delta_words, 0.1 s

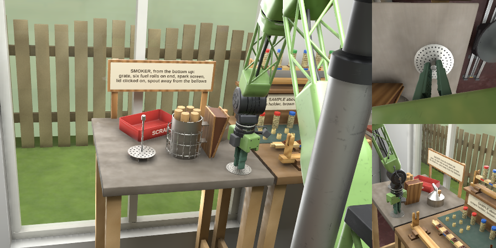R 238 678 1270, 0 100 0, 50 0 -87, 13. Base. Camera 681, 3 39 92, 100 -9 0

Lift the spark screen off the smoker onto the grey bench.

R right 0 open 15
